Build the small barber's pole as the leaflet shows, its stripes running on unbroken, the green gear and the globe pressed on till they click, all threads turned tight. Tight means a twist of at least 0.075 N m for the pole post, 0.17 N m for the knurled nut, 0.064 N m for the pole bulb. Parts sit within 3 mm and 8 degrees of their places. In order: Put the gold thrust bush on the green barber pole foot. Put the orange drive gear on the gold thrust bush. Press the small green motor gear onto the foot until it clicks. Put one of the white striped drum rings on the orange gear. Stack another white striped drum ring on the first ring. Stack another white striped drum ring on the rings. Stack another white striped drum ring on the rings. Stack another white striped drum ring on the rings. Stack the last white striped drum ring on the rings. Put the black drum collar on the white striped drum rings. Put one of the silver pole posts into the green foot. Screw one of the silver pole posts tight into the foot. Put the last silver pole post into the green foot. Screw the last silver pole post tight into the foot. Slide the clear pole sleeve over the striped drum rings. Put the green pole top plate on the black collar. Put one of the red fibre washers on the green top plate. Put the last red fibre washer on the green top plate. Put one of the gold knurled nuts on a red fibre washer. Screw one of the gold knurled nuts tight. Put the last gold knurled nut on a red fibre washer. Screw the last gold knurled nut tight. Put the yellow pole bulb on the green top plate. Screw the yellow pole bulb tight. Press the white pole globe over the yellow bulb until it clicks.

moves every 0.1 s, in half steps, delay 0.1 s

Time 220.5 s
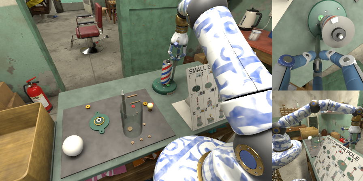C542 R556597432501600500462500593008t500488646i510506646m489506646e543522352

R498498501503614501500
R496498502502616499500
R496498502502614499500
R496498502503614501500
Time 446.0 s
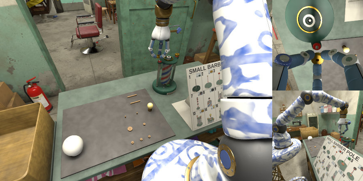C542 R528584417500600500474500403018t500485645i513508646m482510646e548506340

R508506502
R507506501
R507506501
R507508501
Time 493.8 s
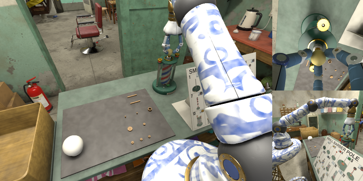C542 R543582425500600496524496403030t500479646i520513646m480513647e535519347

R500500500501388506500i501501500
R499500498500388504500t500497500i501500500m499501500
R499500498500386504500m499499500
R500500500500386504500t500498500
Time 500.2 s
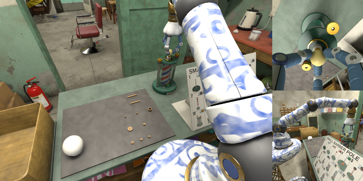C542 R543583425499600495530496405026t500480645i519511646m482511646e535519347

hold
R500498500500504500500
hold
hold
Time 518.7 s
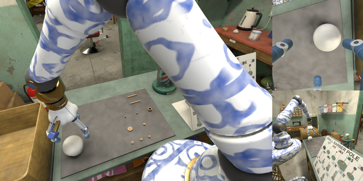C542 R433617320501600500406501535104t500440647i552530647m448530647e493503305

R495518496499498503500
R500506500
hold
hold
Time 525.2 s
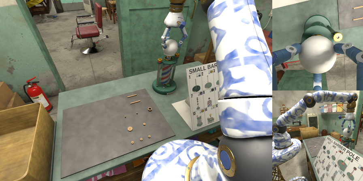C542 R543575425500600500406500535068t500457646i537521647m463521646e549511344

R499512498
R500504500
R500500500
hold
hold
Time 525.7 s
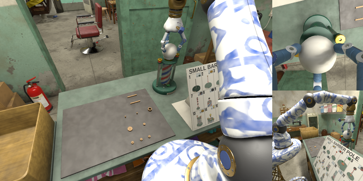C542 R543577425500600500406500535068t500457646i537521647m463521646e549511344

R500500500497500499500
R500504500
R500508500
R501508497
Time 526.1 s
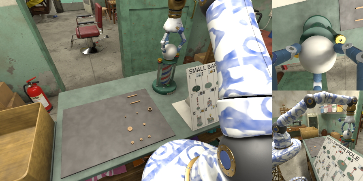C542 R543579425500600499406501535068t500457646i537521647m463521646e549512344

R502506499
R500508500
R500512500
R501500502
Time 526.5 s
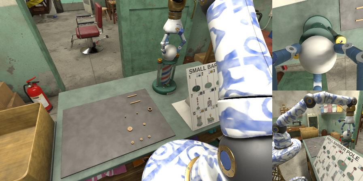C542 R543579425500600500406500535069t500457646i537521647m464521646e549512344

R501498502
hold
hold
hold
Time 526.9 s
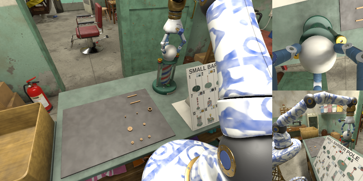C542 R543579425500600499406501535068t500457646i537521647m463521646e549512344

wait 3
R501500502501502502500
R501504502
R500508500500500500500
R500510500
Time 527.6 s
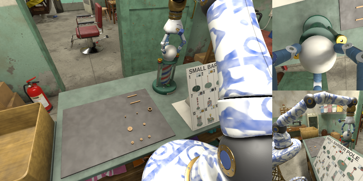C542 R543580425500600499407500535068t500457646i537521647m463521646e549512345

R500510500
R500500500
hold
hold
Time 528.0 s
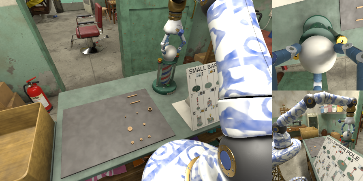C542 R543580425500600499406500535068t500457646i537521647m463521646e549512344

hold
Ri485493496m515493496
hold
Rt500511498i484492496m516493496
R500504500t500513497i482491495m518491495
R500510500t500514497i481490495
R500514500
R500518500t500513497
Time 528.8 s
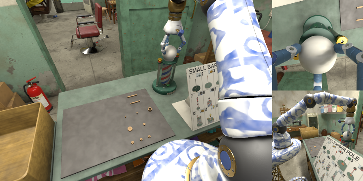C542 R543580425500600500406500535068t500458646i536521646m464521646e549512344

R500522500
R498526501t500514497i481489495m519489495
R499528503t500517497i478487494m522487494
R501532502t500519496i476486493m524486493
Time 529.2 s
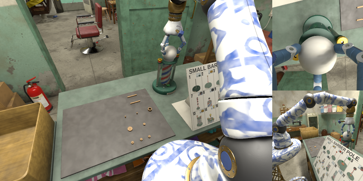C542 R543581425500600500406500535068t500457646i536521646m464521646e549512344

R501536502i476486492
R499502503t500520495m525486492
hold
hold
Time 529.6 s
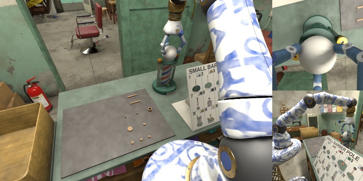C542 R543581425500600499406500535068t500457646i537520646m464520645e549512344

hold
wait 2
R500498500
R500492500
hold
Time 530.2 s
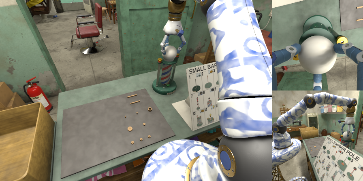C542 R543580425500600499406500535067t500458646i536521646m464520646e549512344

hold
Rt500519496m523487493
Rt500513498i482491496m516490496
Rt500508499i489495498m510494498
R500498500t500503499i496498499m504498499
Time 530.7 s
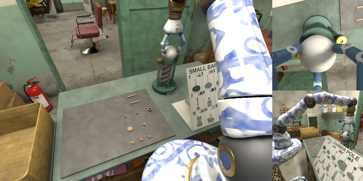C542 R543579425500600499406500535066t500458646i536520646m465520646e549512344

Rt500500499i501500500m500500499
Rt500499500i501500500m499501500
Rt500498500i501501500m499501500
Rt500498500i502501500m498501500
R500498500t500494500i505503500m495503500
R500486500t500489500i510506500m490506500
R500468500t500485501i513508501m486508501
R500440500t500487500i512508500m487507500
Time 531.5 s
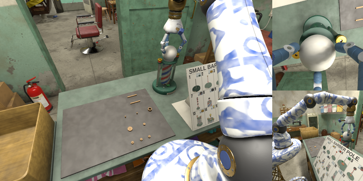C542 R543577425500600499406500535084t500449646i543524646m458525646e549512344

R500416496t500492500m491505500
R501414468
R502424436i502501500
R503436412
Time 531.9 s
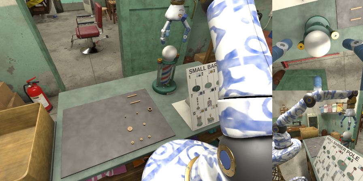C542 R543561421500600500406500535106t500439646i553531646m447531646e549503337

R502452410498500501500
R501468429
R501480454
R500492479
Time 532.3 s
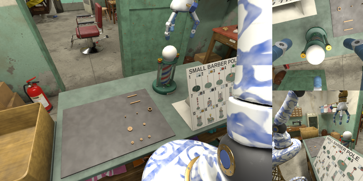C542 R544552404500600500406500535107t500439646i554531646m447531646e550490322

hold
R500500500
hold
hold
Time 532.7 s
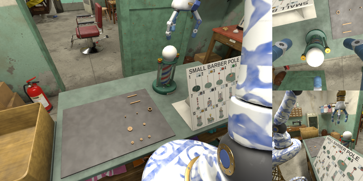C542 R544551403500600499406500535107t500439646i554531646m447531646e550490322

hold
hold
hold
hold
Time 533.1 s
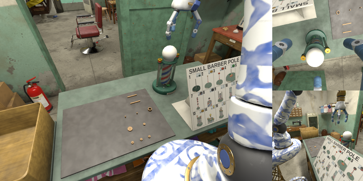C542 R544551403500600499406500535107t500439646i554531646m447531646e550490322

hold
hold
hold
hold
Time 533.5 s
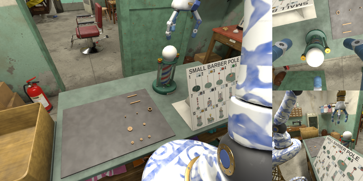C542 R544551403500600499406500535107t500439646i554531646m447531646e550490322

done
